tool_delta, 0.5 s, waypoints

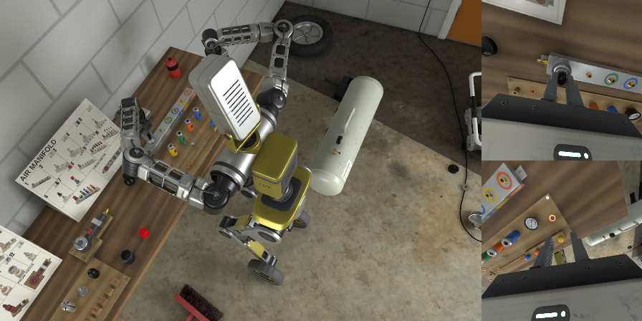R -248 1276 1184, 0 100 0, 73 0 68, 33. L -562 1337 927, 0 100 0, 46 0 89, 17. Base. Camera 2234, -10 86 50, 99 12 0

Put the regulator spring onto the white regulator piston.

R500500500500500500500 L500500500500500500510 B500500500
